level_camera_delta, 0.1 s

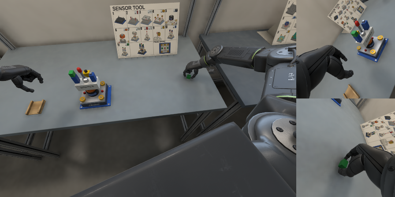R 250 567 527, 0 100 0, -93 0 36, 18, tips 12 18 104, 13 61 105, 5 36 62, -8 34 56, -18 33 50. L -441 382 306, 0 100 1, -31 1 -95, 21, tips 13 -16 104, 13 -63 105, 5 -36 62, -8 -33 55, -18 -33 50. Base. Head -23 57. Camera 583, 0 84 54, 100 0 0

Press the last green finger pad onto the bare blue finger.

R500500500500499500494t500504500i500496500m500500500r500500499l500500500 L500500500500500500499t500500500i500501500m500500500r500500500l500500500 B500500500
